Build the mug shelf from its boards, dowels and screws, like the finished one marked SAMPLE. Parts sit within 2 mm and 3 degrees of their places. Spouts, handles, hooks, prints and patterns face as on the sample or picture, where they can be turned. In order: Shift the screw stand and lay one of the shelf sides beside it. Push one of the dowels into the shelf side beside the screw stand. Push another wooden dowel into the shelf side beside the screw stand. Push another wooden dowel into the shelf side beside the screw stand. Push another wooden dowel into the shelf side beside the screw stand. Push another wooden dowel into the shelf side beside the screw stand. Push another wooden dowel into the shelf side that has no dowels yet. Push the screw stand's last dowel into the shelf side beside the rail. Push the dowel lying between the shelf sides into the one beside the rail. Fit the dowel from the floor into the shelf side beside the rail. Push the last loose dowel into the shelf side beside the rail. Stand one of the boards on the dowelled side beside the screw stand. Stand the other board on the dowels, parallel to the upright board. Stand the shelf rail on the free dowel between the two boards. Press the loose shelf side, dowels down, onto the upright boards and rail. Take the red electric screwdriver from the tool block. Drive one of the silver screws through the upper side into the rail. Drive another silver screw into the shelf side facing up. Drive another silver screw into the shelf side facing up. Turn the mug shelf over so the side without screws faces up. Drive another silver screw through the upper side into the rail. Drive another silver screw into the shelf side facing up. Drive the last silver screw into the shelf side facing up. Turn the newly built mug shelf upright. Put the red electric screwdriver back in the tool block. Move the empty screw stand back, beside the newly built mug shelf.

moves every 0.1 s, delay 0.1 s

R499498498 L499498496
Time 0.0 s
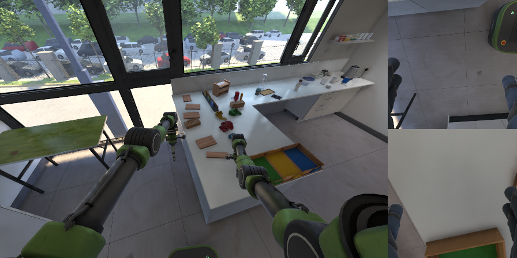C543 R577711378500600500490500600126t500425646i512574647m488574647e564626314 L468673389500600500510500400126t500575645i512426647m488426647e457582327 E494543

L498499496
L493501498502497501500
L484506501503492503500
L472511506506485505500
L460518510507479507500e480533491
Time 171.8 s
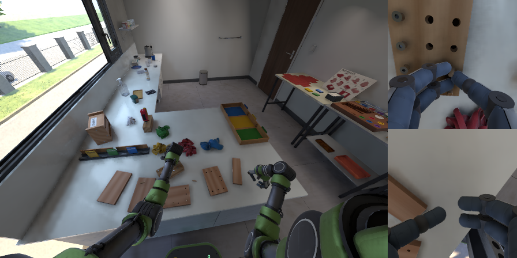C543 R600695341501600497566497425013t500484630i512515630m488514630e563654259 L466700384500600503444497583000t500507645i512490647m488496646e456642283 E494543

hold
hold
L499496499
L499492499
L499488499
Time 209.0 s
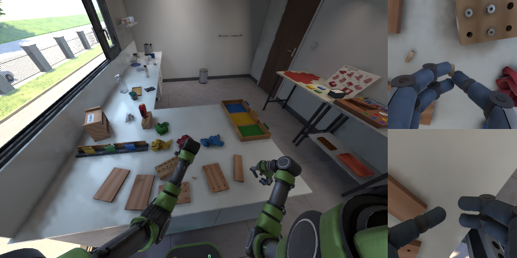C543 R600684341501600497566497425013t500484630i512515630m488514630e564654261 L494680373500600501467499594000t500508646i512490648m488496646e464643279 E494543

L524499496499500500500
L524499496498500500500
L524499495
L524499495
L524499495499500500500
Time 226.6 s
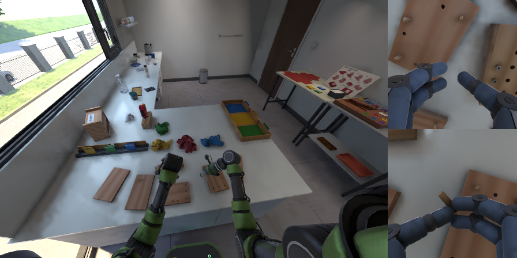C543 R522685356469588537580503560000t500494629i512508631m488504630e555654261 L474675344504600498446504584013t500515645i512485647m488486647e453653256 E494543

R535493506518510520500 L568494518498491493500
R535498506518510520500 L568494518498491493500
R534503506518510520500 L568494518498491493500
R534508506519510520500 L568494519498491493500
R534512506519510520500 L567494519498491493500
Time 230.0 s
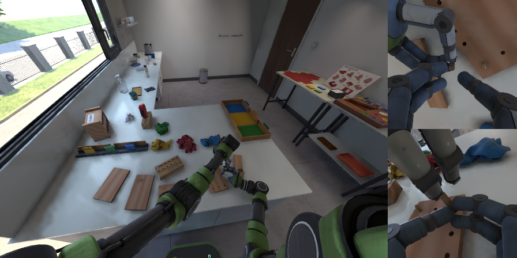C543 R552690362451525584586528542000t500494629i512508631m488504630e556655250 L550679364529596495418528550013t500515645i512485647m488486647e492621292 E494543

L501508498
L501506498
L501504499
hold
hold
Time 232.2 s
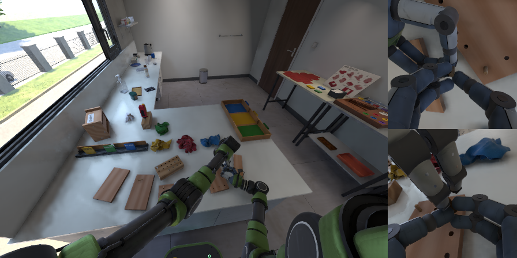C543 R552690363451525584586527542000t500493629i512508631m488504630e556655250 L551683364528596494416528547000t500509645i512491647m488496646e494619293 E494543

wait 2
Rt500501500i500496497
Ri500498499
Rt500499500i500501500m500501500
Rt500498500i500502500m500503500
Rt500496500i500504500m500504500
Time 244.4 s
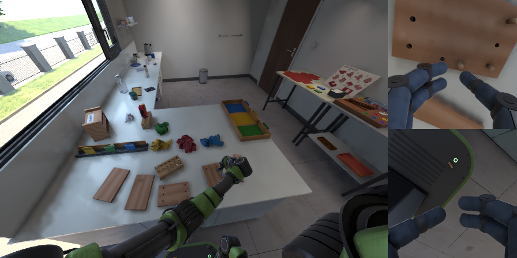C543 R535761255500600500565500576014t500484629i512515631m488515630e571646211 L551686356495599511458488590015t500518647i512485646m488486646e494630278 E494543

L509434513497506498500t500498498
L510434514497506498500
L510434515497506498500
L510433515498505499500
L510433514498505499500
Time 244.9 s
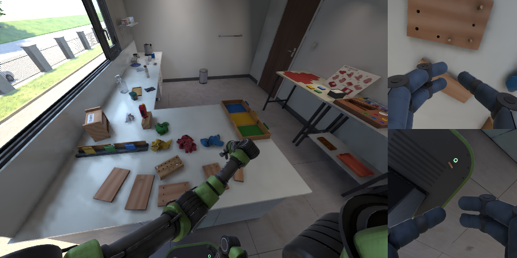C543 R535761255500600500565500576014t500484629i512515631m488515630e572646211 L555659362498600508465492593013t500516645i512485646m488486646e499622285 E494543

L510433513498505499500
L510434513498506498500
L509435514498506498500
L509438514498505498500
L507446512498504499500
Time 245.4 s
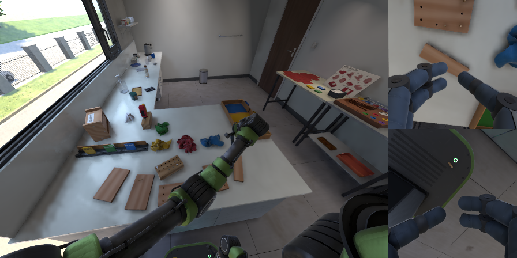C543 R535761255500600500565500576014t500484629i512515631m488515630e572646211 L559632368500600505472495596013t500516645i512485646m488486646e505608293 E494543

L506458508498503499500
L503472504499503499500
L501485501
hold
hold
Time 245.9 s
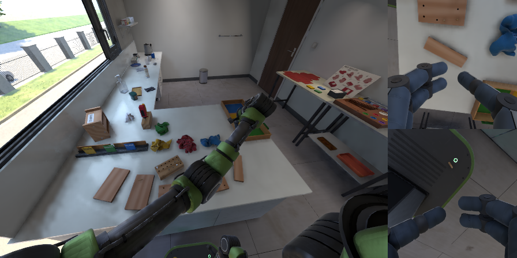C543 R535761255500600500565500576014t500484629i512515631m488515630e572646211 L562616372502600503477498597013t500516645i512485646m488486646e508595298 E494543

L499499499
hold
hold
hold
R499502499 L499501499
R499506499e500507500 L499505499e501505500
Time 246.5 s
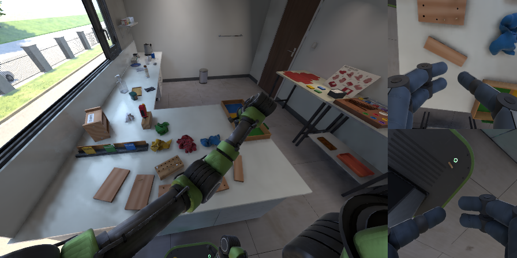C543 R535761255500600500565500576014t500484629i512515631m488515630e572646211 L562615372502600503477498597013t500516645i512485646m488486646e508595298 E494543

R499511499e500512499 L499511498e501511500
R499517499e500519498 L499517498e501518500
R499522499e500523499 L499522498e501522500
R499527499e499527501 L499527499e500526500
R499532500e498529503 L499531499e500529500
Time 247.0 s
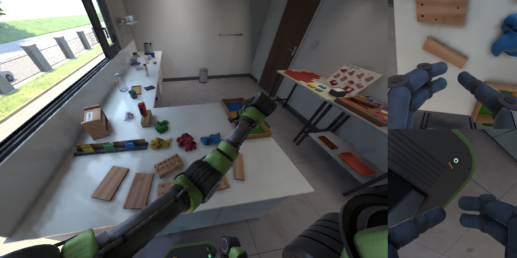C543 R534761255500600500565500576014t500484629i512515631m488515630e572645211 L562616372502600503477498597013t500516645i512485646m488486646e508594298 E494543

R500533500e497530503 L499533499e499530500
R500531499e498529502 L499530499e500529500
R500528499e499528500 L499527499e500527500
R499527499e500527500 L499526499e500526500
R499527499e499527500 L499526498e500526500
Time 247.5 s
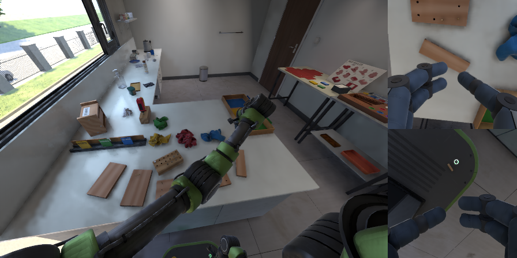C543 R535762255500600500565500576014t500484629i512515631m488515630e571645212 L562617372502600503477498597013t500516645i512485646m488486646e508595298 E494543

R499526499e500527500 L499526498e500526500
R500527499e499527500 L499526499e500526500
R500526499e499527499 L499525499e500525500
R500525499e499526499 L499525499e500525501
R499524500e500526499 L499524499e500525501
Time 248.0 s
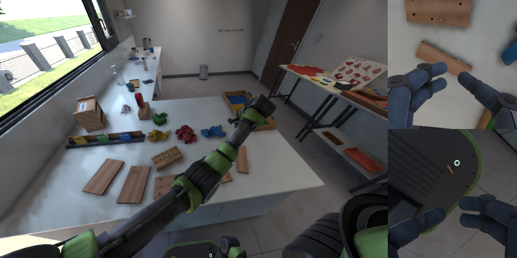C543 R535763255500600500565500576014t500484629i512515631m488515630e571645212 L562617372502600503477498597013t500516645i512485646m488486646e508595298 E494543

R499526500e500527500 L499525499e500526500
R499528500e500528500 L499527499e500527500
R499527499e500528499 L499526499e500527500
R500527499e500528499 L499526498e500527500
R500526499e500527499 L499526498e500526500
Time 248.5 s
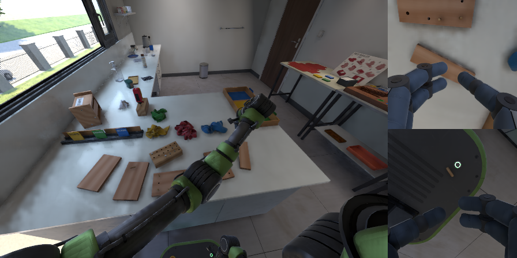C543 R534762255500600500565500576014t500484629i512515631m488515630e571645212 L562617372502600503477498597013t500516645i512485646m488486646e508595298 E494543

R500527499e499527500 L499526498e500526500
R499526500e499527500 L499526499e500526500
R499527500e499527500 L499526499e500526500
R499526500e500527499 L499525499e500525501
R500526499e500527499 L499526499e500526500
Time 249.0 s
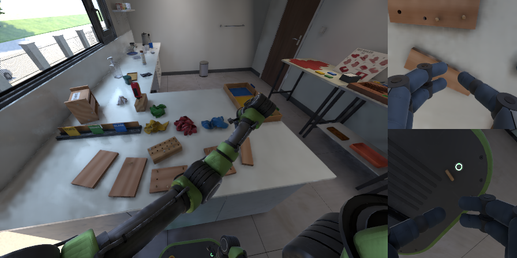C543 R534762255500600500565500576014t500484629i512515631m488515630e571645212 L562617372502600503477498597013t500516645i512485646m488486646e508595298 E494543

R500526499e500527499 L499526499e500526500
R500527499e499527500 L499526499e500526500
R499525500e500526500 L499525499e500525500
R499522500e500525498 L499521499e501523501
R499517500e501522496 L499517499e501520501
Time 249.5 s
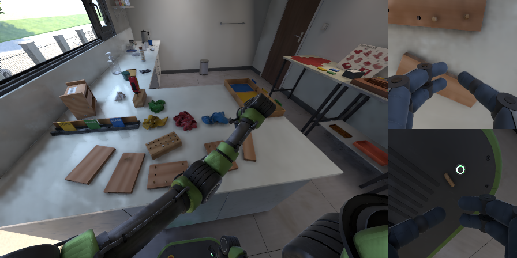C543 R535762255500600500565500576014t500484629i512515631m488515630e571645212 L562617372502600503477498597013t500516645i512485646m488486646e508595298 E494543

R500512499e501516496 L499511499e501513501
hold
hold
hold
R499501500
R499507500500501500500
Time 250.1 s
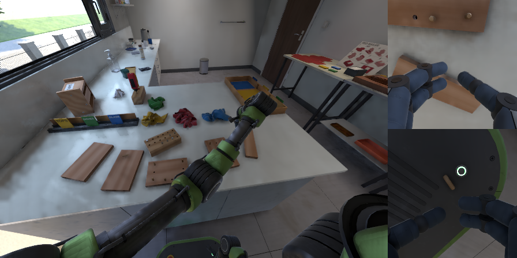C543 R535761255500600500565500576014t500484629i512515631m488515630e572646211 L562615372502600503477498597013t500516645i512485646m488486646e508595298 E494543

R498514500500502500500
R498522501
R498525500500502500500
R497525501500503500500
R498522500
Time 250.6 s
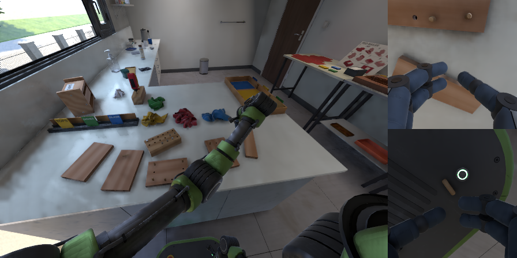C543 R534767255500600500567500575014t500484629i512515631m488515630e570648215 L562615372502600503477498597013t500516645i512485646m488486646e508595298 E494543

R498515500
hold
hold
hold
hold
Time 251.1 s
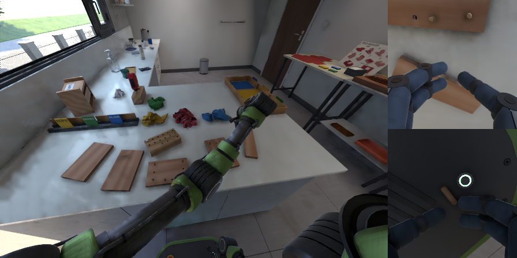C543 R534773255500600500568500573014t500484629i512515631m488515630e569650219 L562615372502600503477498597013t500516645i512485646m488486646e508595298 E494543

hold
R500503500
R500506500
R500508500
R501508499
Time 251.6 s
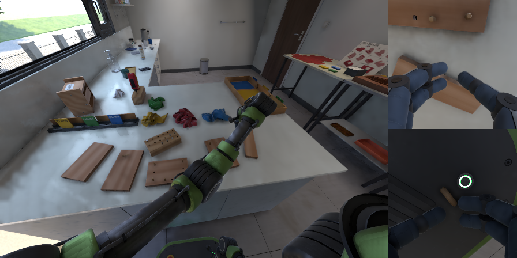C543 R534774256500600500568500573014t500484629i512515631m488515630e568650220 L562615372502600503477498597013t500516645i512485646m488486646e508595298 E494543

R501508499
R501507499500501500500
R500505499
hold
hold
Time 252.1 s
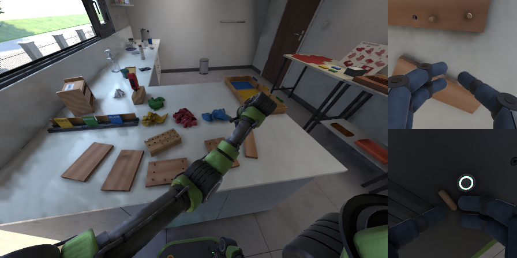C543 R534777255500600500569500573014t500484629i512515631m488515630e567651222 L562615372502600503477498597013t500516645i512485646m488486646e508595298 E494543

hold
hold
hold
R500500500
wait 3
Rt500505500i500495500m500495500
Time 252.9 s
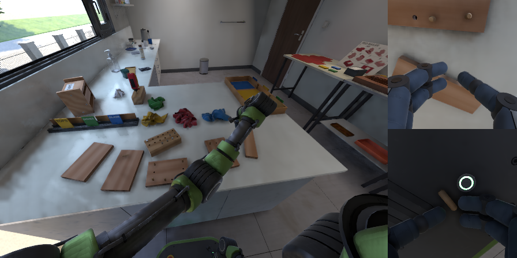C543 R534777255500600500569500573014t500484629i512515631m488515630e566651222 L562615372502600503477498597013t500516645i512485646m488486646e508595298 E494543

hold
Rt500505500i500495500m500495500
Rt500505500i500495500m500495500
Rt500505500i500495500m500495500
Rt500505500i500495500m500495500
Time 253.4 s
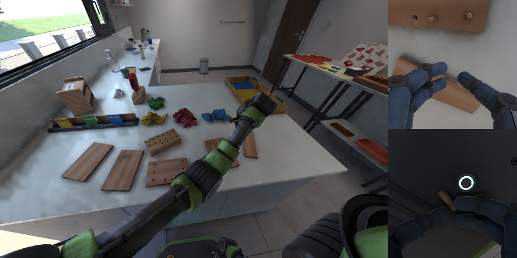C543 R534777255500600500569500573003t500489629i512510631m488510631e566651222 L562615372502600503477498597013t500516645i512485646m488486646e508595298 E494543

Rt500501500i500499500m500499500
Rt500503498i500498499m500499499
Rt500503497i500497498m500499499
Rt500504498i500496498m500498499
hold
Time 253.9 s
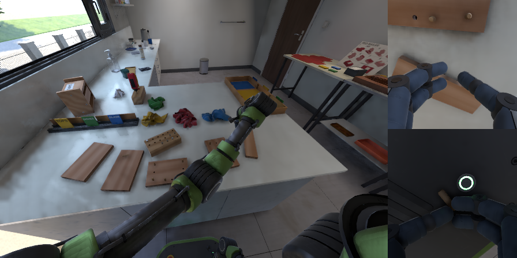C543 R534777255500600500569500573000t500493629i512508631m488506630e567651222 L562615372502600503477498597013t500516645i512485646m488486646e508595298 E494543

Ri500497499
Rt500502499
Rt500501500
hold
hold
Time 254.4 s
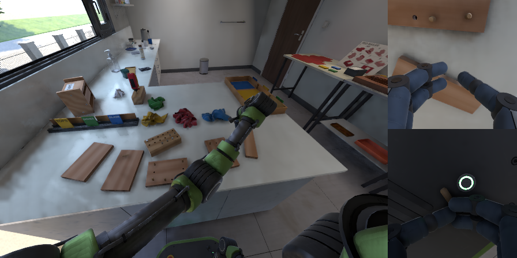C543 R534777255500600500569500573000t500495628i512505629m488505630e567651222 L562615372502600503477498597013t500516645i512485646m488486646e508595298 E494543

hold
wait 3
R500496500t500499500i500500501m500500501 L498490499499501499500
R500491499t500495500i500504501m500504500 L497480500499503497500
R500483499t500491501i500509501m500508501 L496463502498506495500
R500478499t500490500i500510500m500509500 L495450504497508493500
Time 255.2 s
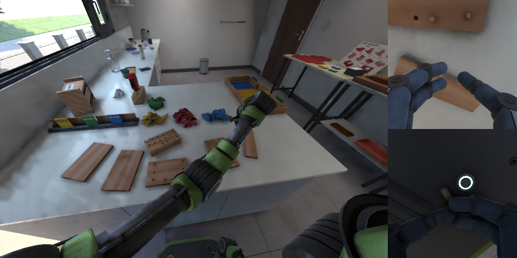C543 R534776255500600500569500573000t500494629i512505630m488506630e567651221 L562613372503600502478499598013t500516645i512485646m488486646e508594299 E494543

R499470500i500507500 L494438505496511492500
R500465499t500497500 L493432505496512491500
R500465500 L493429505496512490500
R500471500 L493428505495512490500
R499482500 L493428505495512490500
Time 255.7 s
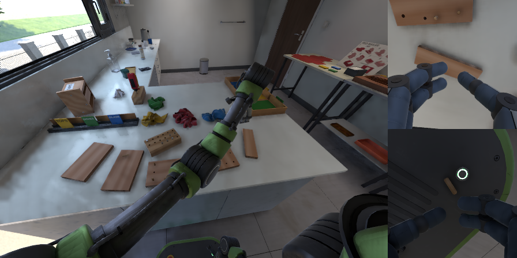C543 R534764255500600500569500573013t500484629i512515630m488515630e571647212 L560589374514599496493505600013t500516645i512485646m488486646e506582306 E494543

R499491499 L492428505495513490500
L493431505496512491500
L493436504496511491500
L494448503497509493500
L496461502498507494500
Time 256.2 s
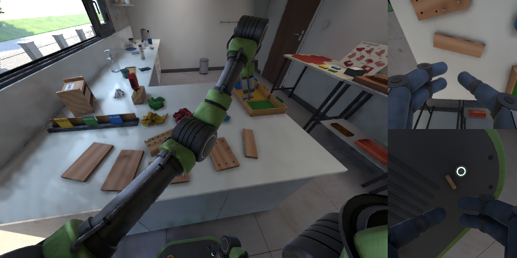C543 R534759255500600500569500573013t500484629i512515630m488515630e572645210 L558561376525596486511512599013t500516645i512485646m488486646e502558313 E494543

L497477501
hold
hold
hold
hold
hold
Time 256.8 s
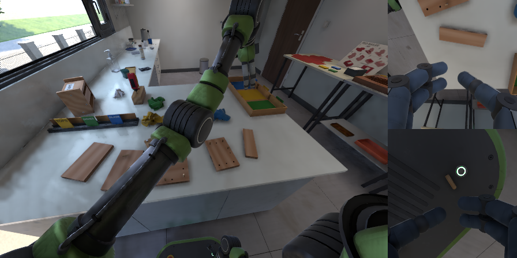C543 R534759255500600500569500573013t500484629i512515630m488515630e572645210 L557551377529594482518513598013t500516645i512485646m488486646e499548314 E494543

hold
hold
B498500500
B489500500
B477499500
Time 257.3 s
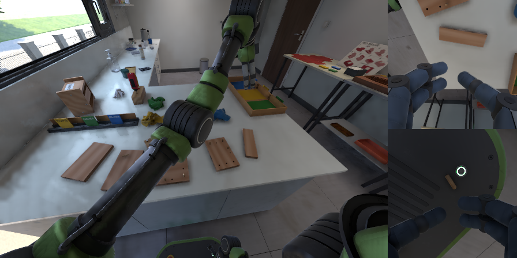C543 R534759255500600500569500573013t500484629i512515630m488515630e572645210 L557551377529594482518513598013t500516645i512485646m488486646e499548313 E494543

R500499499501500500500 L499498495500500500500 B463498500
B451498501
L500498495 B442498501
B436497501
B433497500
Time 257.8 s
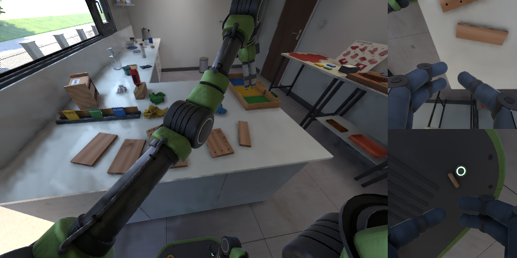C543 R534759255500600500569500573013t500484629i512515630m488515630e572645213 L558550377529594482518513597013t500516645i512485646m488486646e498548317 E494543

B432497500
B435498500
B440498501
B448498501
B459498501
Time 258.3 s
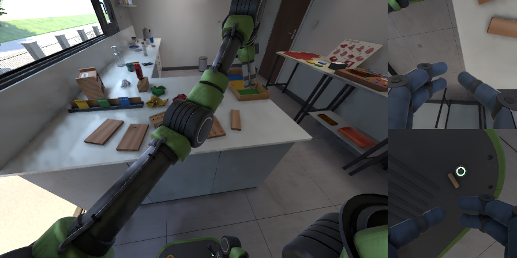C543 R534759256500600500569500573013t500484629i512515630m488515630e572645213 L557550377529594482518513598013t500516645i512485646m488486646e498548317 E494543

B471499500
B484499500
hold
hold
hold
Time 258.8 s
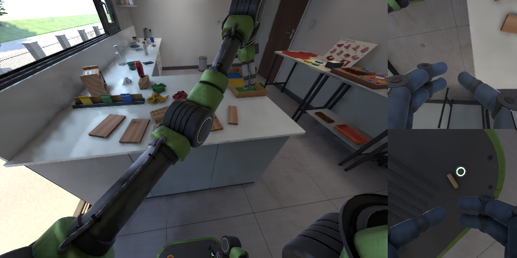C543 R534759256500600500569500573013t500484629i512515630m488515630e572645210 L557550378529594482518513598013t500516645i512485646m488486646e499548314 E494543

hold
hold
hold
hold
hold
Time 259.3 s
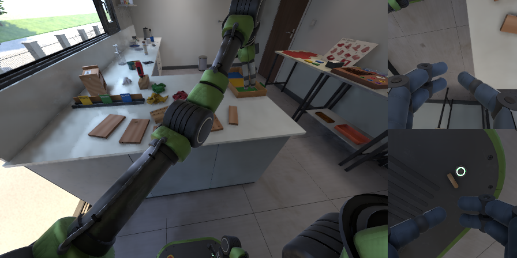C543 R534759255500600500569500573013t500484629i512515630m488515630e572645210 L557551377529594482518513598013t500516645i512485646m488486646e499548314 E494543

hold
hold
hold
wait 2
R499505501500495500500
R498511502500489500500
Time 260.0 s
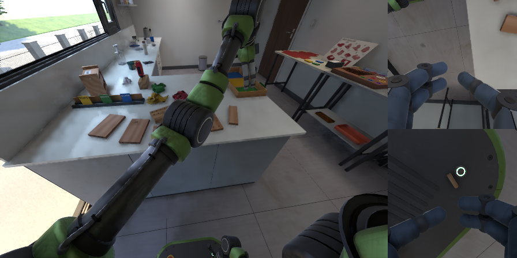C543 R534759255500600500569500573013t500484629i512515630m488515630e572645210 L557551377529594482518513597013t500516645i512485646m488486646e499548314 E494543

R496520505500481500500
R495526507500475500500
R494529508500472500500
R494529507500473499500
R495524505500479499500
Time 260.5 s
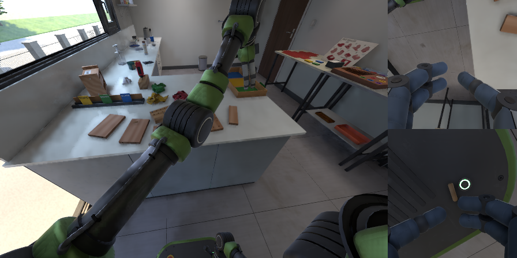C543 R533769257500600500544500590013t500484629i512515630m488515630e571650220 L557551377529594482518513597013t500516645i512485646m488486646e499548313 E494543

R497519503500487500500
R499514502500494500500
R500511501
R501507503
R501503505
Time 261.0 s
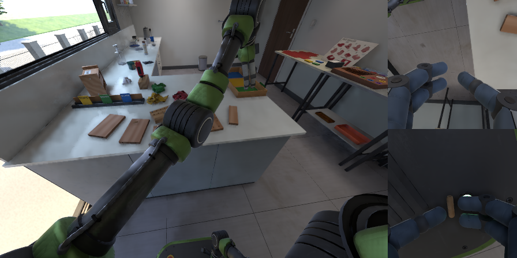C543 R532776259500600500530500595013t500484629i512515630m488515630e567653230 L557551377529594482518513597013t500516645i512485646m488486646e499548313 E494543

R502501508
R503500508
R503500508
R502499508
R502499508
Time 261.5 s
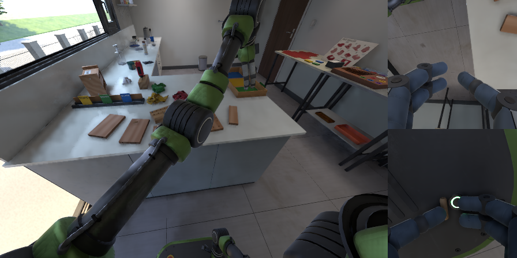C543 R533777262500600500530500595013t500484629i512515630m488515630e564653232 L557551377529594482518513597013t500516645i512485646m488486646e499548313 E494543

R502499509
R502500509
R502500508
R503500508
R503499508
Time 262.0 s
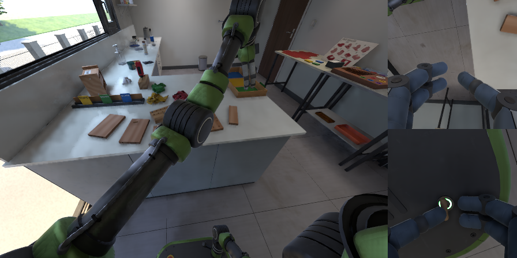C543 R534777265500600500530500595013t500484629i512515630m488515630e562654233 L557551377529594482518513597013t500516645i512485646m488486646e499548313 E494543

R503499508
R502499508
hold
hold
hold
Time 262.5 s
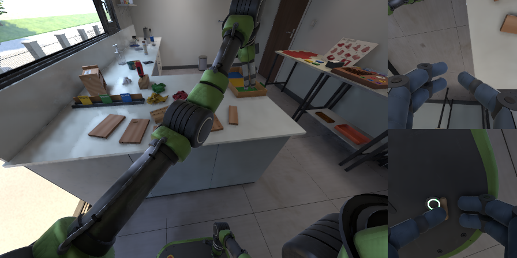C543 R535777269500600500530500595013t500484629i512515630m488515630e561654234 L557551377529594482518513597013t500516645i512485646m488486646e499548313 E494543

hold
R501500503
R502500506
R502500509
R502499509
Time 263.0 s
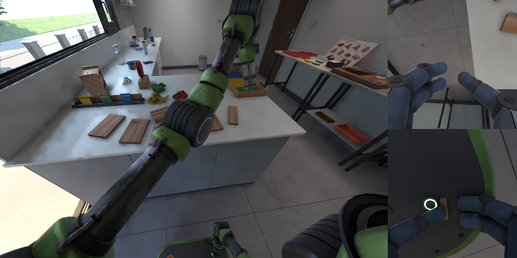C543 R535777270500600500530500595013t500484629i512515630m488515630e560654235 L557551377529594482518513597013t500516645i512485646m488486646e499548313 E494543

R503499510
R503499510
R503500510
R503500509
R503500509
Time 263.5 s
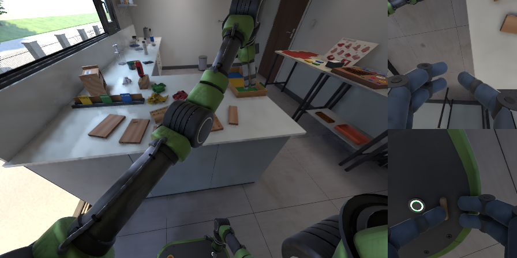C543 R537777274500600500530500595013t500484629i512515630m488515630e558655238 L557551377529594482518513597013t500516645i512485646m488486646e499548313 E494543

R503499510
R502499510
R503499510
R503500509
R503500510
